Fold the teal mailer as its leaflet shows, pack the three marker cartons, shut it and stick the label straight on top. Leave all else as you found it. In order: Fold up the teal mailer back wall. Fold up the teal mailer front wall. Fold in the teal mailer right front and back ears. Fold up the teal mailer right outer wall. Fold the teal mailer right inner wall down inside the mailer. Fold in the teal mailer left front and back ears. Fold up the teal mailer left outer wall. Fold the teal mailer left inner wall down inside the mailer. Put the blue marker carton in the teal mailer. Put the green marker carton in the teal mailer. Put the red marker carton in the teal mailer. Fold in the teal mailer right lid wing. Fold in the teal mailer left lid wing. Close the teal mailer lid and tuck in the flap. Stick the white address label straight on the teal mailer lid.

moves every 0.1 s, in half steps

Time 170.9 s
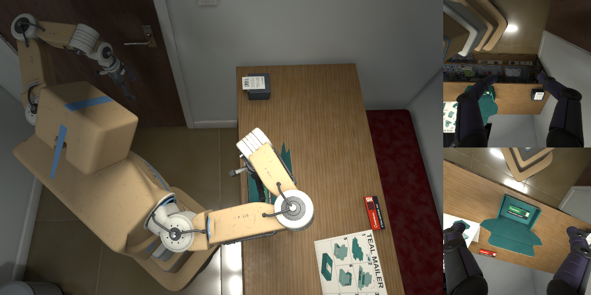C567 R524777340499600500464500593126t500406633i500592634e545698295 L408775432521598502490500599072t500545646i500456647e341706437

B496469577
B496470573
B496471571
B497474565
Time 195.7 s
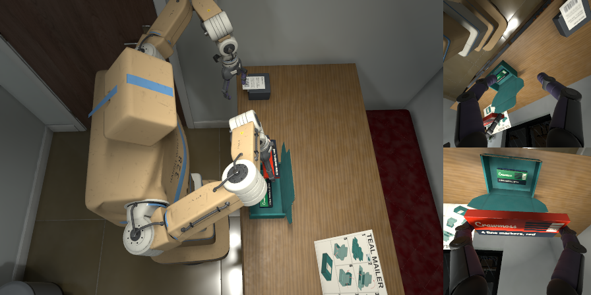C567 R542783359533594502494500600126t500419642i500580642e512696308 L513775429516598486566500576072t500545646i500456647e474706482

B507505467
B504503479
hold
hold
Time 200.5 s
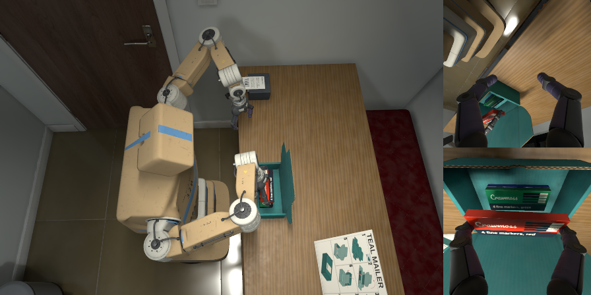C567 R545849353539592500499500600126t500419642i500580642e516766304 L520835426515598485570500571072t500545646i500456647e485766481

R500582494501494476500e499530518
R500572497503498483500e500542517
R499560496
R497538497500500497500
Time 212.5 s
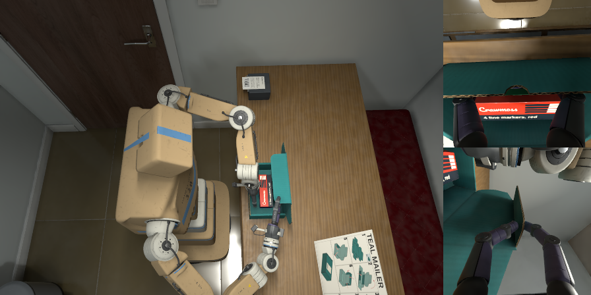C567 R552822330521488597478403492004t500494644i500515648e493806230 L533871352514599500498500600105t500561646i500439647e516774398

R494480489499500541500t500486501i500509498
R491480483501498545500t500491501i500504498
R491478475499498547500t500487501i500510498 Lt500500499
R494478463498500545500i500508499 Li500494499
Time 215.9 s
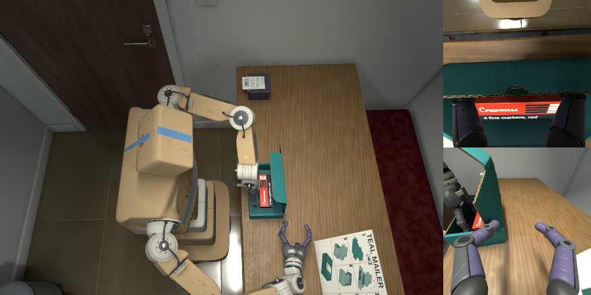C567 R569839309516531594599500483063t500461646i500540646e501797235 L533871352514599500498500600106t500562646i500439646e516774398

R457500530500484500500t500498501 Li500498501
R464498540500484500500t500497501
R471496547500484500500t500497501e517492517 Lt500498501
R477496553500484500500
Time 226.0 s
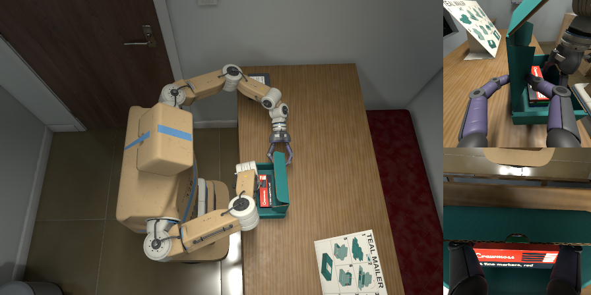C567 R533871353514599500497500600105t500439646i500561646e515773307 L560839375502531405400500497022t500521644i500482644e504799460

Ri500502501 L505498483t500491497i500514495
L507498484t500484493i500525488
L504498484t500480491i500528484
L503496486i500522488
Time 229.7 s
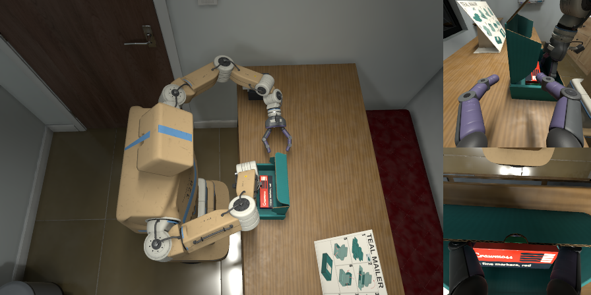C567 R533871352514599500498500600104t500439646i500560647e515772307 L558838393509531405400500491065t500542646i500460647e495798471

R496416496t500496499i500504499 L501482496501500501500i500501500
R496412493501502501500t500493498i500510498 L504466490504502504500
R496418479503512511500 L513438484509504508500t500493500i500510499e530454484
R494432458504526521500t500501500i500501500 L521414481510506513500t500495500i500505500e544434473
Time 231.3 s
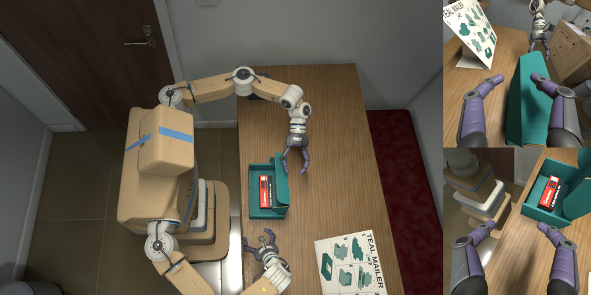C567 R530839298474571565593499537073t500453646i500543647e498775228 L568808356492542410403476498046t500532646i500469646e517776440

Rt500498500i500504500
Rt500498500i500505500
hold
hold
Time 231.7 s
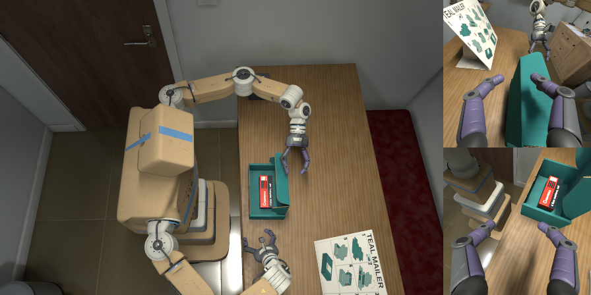C567 R530838298474571566593500536077t500452646i500546647e498776228 L568808357492541409403476497046t500532646i500469646e517776440

hold
R497498503
L496498504
R496498504 L494498506
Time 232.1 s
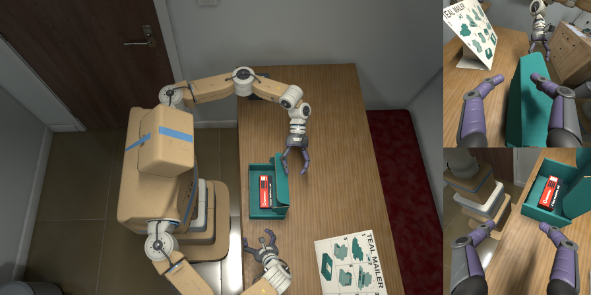C567 R530838298474571566593500536079t500452646i500547647e498776228 L568808357492541409403476497046t500532646i500469646e517776440

L494498506
hold
hold
hold
L486504489501502501500
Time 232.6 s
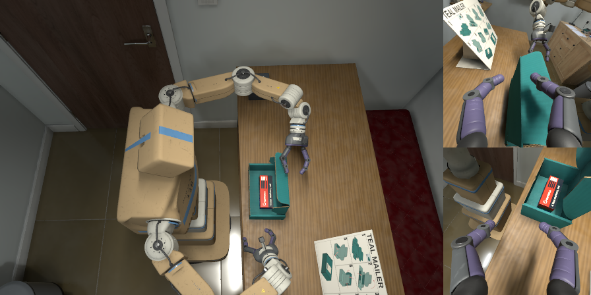C567 R530839298474571566593500537079t500452646i500547647e498776228 L568808357492541409403476497046t500532646i500469646e517776441

L477512478500504503500
L470516473500506506500
L469516478500504506500
L464518485501504504500
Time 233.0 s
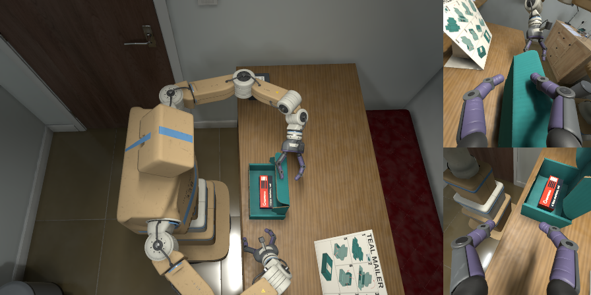C567 R530839298474571566593500537079t500452646i500547647e498776228 L562811352488541410404472500046t500532646i500469646e517779440

L462520496503502506500t500501500i500499500
L463524503503502506500
L469526503504502504500t500503500i500497500
L475530500507502504500t500503500
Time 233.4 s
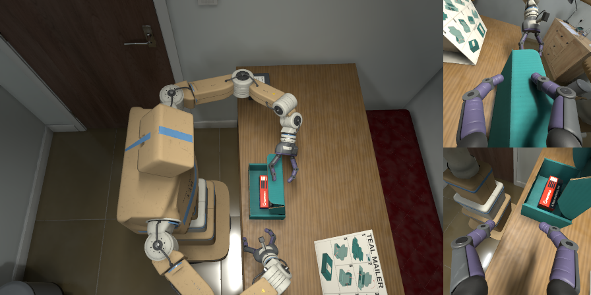C567 R530838299474571566593500537079t500452646i500547647e498776228 L556817351485543411405469501049t500534646i500467646e516784443

L479532502510504501500t500501499i500499500
L484530502510504490500
L489524500511504477500t500496500i500503500
L490520502510504467500t500493499i500511498
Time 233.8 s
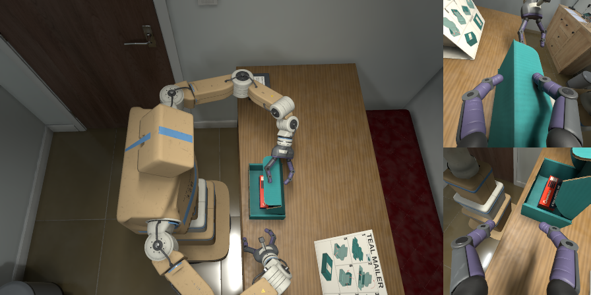C567 R530839298474571566593500537079t500452646i500547647e498776228 L554823351487551415403478501049t500534646i500468646e516785444

L493518501508504460500t500484497i500522494
L493518501507504459500t500481495i500525492
L490518502504504459500t500485496i500518494
L477520503502508460500t500489498i500510498
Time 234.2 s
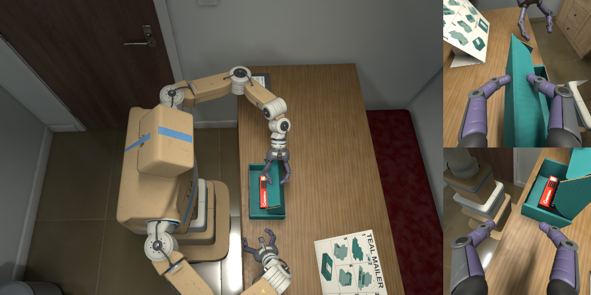C567 R530839298474571566593500537079t500452646i500547647e498776228 L553826351498556417400502503025t500524644i500483643e514787449

L463522503502512460500t500496500i500502501
L456528502502514463500t500499500i500500501
L456530499504514465500t500501500i500499500
L458534498505514463500t500503499i500498499
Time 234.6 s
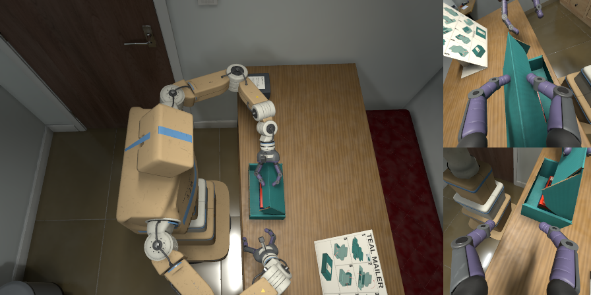C567 R530839299474571566593500537079t500452646i500547647e498776228 L544832351507557418406531514027t500525645i500481643e510791455

L459534499505516463500t500500499i500501499
L460538498505514460500t500501500i500499500
L465540499505512460500t500502500i500498500
L467544499504508465500t500502500
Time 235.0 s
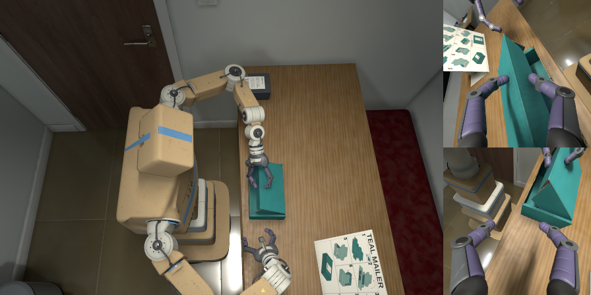C567 R530838299474571566593500537079t500452646i500547647e498776228 L537840350515557419419554523034t500529644i500478643e507796458

L472546500502504469500t500502500
L479540502500502486500
L484532502499502504500t500499500i500502500
L492520500500502517500
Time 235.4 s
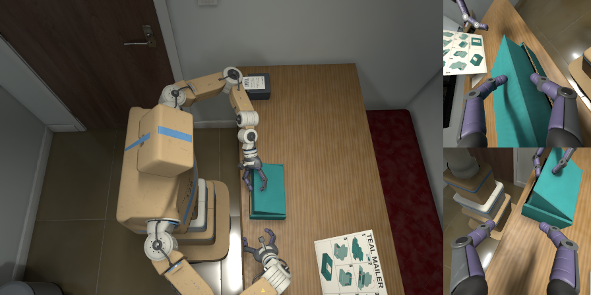C567 R530838299474571566593500537079t500452646i500547647e498776228 L533847350517556419423559525040t500532645i500475643e504802459

L494510500500500517500t500498501i500499503
L497502500500500511500t500494500i500506501
Lt500496500i500504501
hold
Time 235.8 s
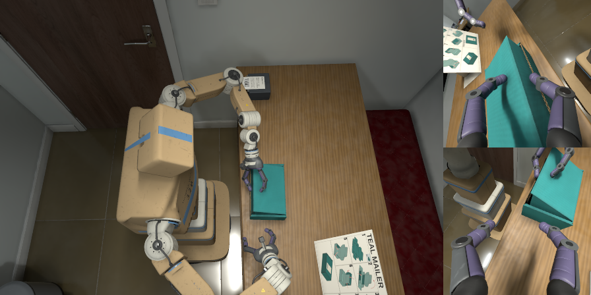C567 R530838299474571566593500537079t500452646i500547647e498776228 L533848350513557419419553525039t500530646i500475646e505802459

Lt500495499i500506499
L497498503500500503500t500496499i500505499
L492502514499496513500t500499500i500502500
L483506528497492525500t500502500i500499500
L478510534498492534500t500504500i500498500
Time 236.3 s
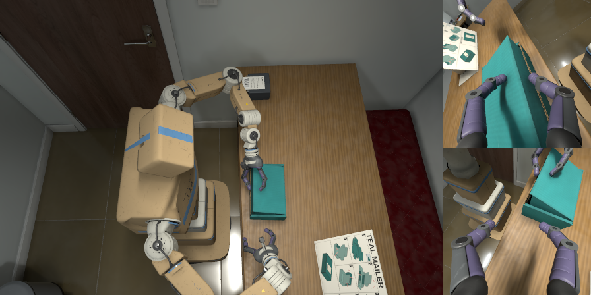C567 R530839298474571566593500537079t500452646i500547647e498776228 L532849352510558419414546522039t500529645i500473646e503802461

L476512533498492534500t500502500
L479520521499496527500e493498510
L479524510499498521500e499504499
L486524503500500514500
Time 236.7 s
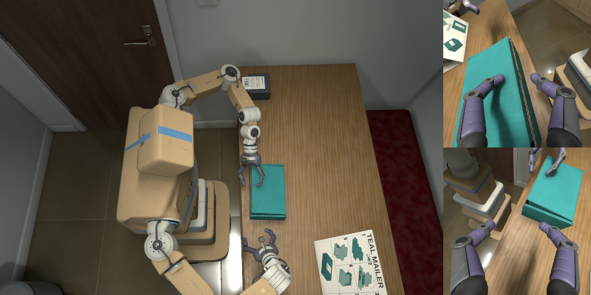C567 R530838299474571566593500536079t500452646i500547647e498776228 L528852357503558418406530518045t500532645i500470646e501803463

L490520502i500503499
L494514500
L496510501
L497504500i500503499
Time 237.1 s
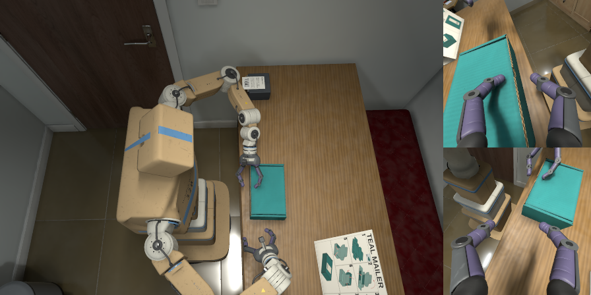C567 R530839299474571566593500537079t500452646i500547647e498776228 L526856357500558418405526518044t500531645i500471646e501805463

hold
hold
L499478504i500504500
R500498503t500501500 L499458510499498499500
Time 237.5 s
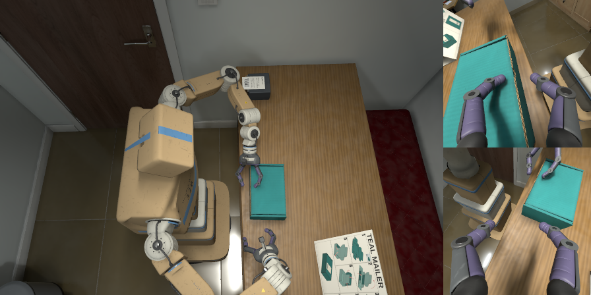C567 R530839299474571566593500537079t500452646i500547647e498776228 L526856357500558418405526518043t500531645i500472645e501804463

R510496504500504500500t500506500i500492500 L503450534491492494500i500499500
R523496508499510499500t500505500i500496500 L504462562487484490500i500496501
R540494517497518500500i500495500 L507472590481478487500
R555494521496524499500t500504500i500495500 L510476605476474485500i500497501
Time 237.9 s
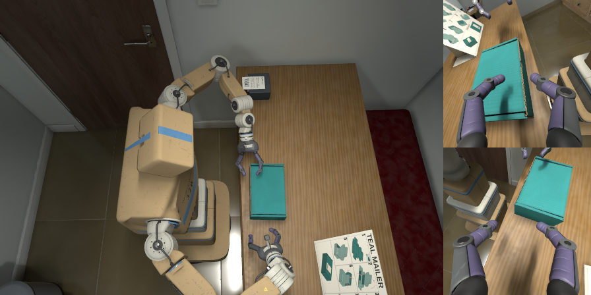C567 R537838301480572567596501528069t500457646i500542647e500776229 L528847371514549414406534503044t500531645i500470646e490802475

R562496522496526499500t500504500 L511480612473472482500t500500501
R564496520497526497500t500510500i500490500 L510480613474470480500i500500501
R562496519497526497500t500505500i500496500 L510482613474470480500
R562494519497526497500t500508499i500488498 L511482609474472480500
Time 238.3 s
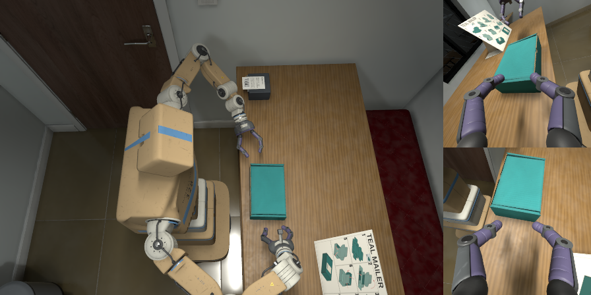C567 R551838305493573568599500510053t500465646i500535647e504777234 L531843394538530413413544477045t500531646i500470647e467797488

R562496519496526499500t500504500i500495500 L513482610474472480500
R562496519496526499500t500512500i500488500e522492532 L511482609476472482500t500499500
R562494519494526497500t500511500i500489500e523492534 L510484610480472480500
R562494519496526496500t500512500i500488500 L508484612486472480500
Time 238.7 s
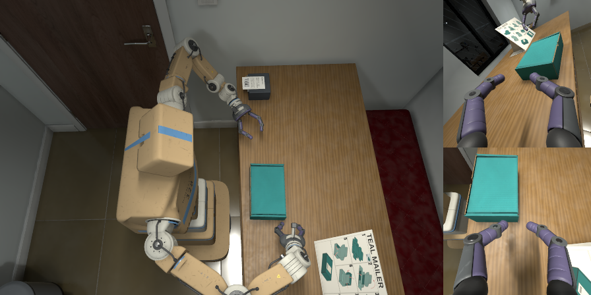C567 R565837309505576565600500492028t500477646i500522646e509776241 L534839417557512418425549455044t500531646i500470647e456792492

R551496516497524497500t500504499i500495499 L506486612498474479500
R540496511499518499500t500512496i500482494 L504486613511476480500t500499500i500501500
R520496505499510499500t500503499i500496499 L500488612525478480500
R507496501t500512496i500484494 L498490610537480483500
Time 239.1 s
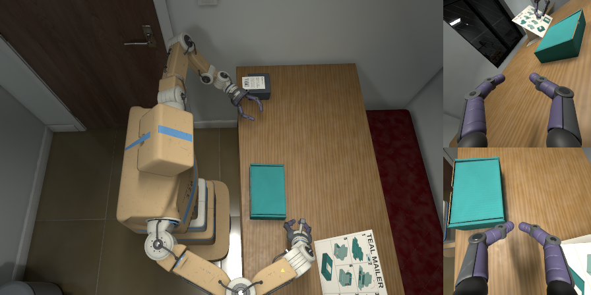C567 R572837312512576563598499482008t500486644i500511644e512776246 L535837440570512430440563451042t500530646i500471647e450785494

Rt500498502i500504503 L496492610545480483500
Rt500504499i500493498 L496494610552480484500t500499500
Rt500494503i500507504 L496496608554482485500e469456498
Rt500497502i500506503 L497494609554482485500e473462496
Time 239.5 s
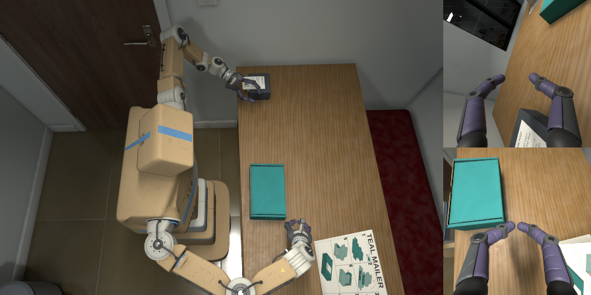C567 R572837312513576563598499482005t500487645i500509645e512776246 L535837464580526447453584471041t500529646i500471647e444773494

Ri500507503 L496494608554482485500
L494496609555480487500i500501500
L494496606554480485500
L494496600551482485500
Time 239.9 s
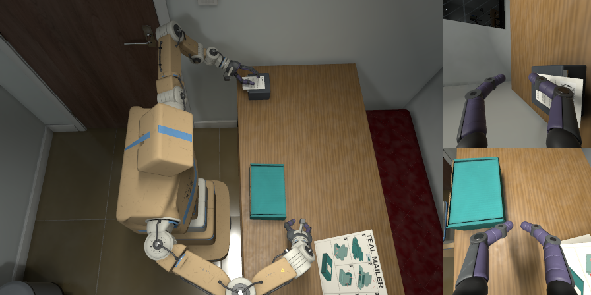C567 R572837312513576563598498482012t500485646i500514647e512776246 L534837487589534470465593501041t500529646i500471647e441768493

L496496564534488491500
hold
hold
hold
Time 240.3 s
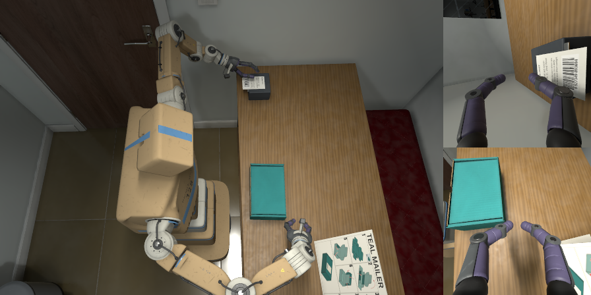C567 R572837312513576563598498482012t500485646i500514647e512776246 L534836493591534476467594509041t500529646i500472647e441767493

hold
hold
R497496494 L500496494
hold
R497498494 L500496494
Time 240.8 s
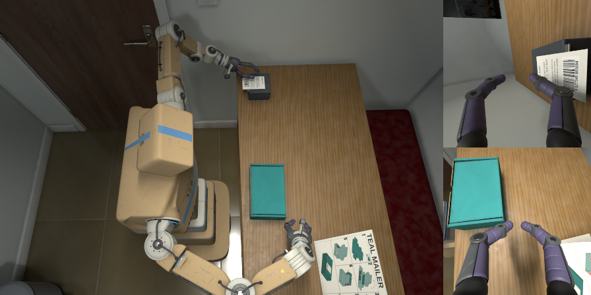C567 R572837311513576563598498482012t500485646i500514647e511776245 L534836492591534476467594509041t500529646i500472647e441767493

hold
hold
hold
B496500500
B484499500
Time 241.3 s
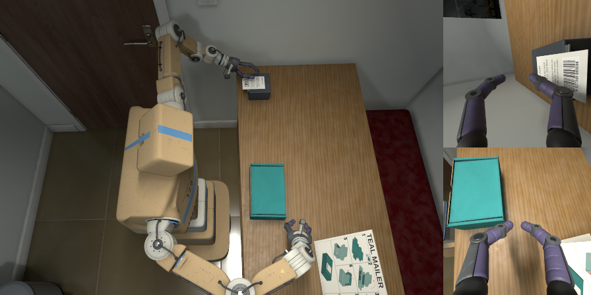C567 R572837311513576563598499482012t500485646i500514647e511776245 L534837492591535476467594509041t500529646i500472647e440767493

B468498500
L489494497 B454498500
B449497500
B449497500
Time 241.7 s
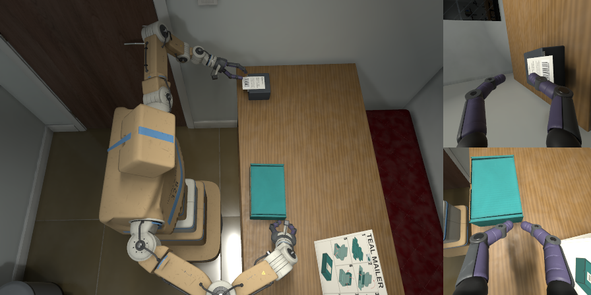C567 R554837310513576563598498482012t500485646i500514647e494776243 L516836491591534477467594509041t500529646i500472647e423767492

B457498500
B470499500
hold
hold
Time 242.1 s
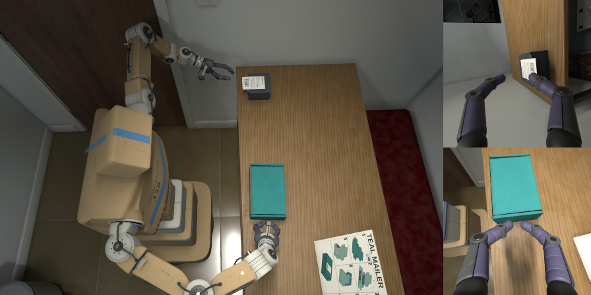C567 R542837310513576563598498482012t500485646i500514647e482776244 L504836491591534476467594509041t500529646i500472647e411767491

hold
hold
hold
hold
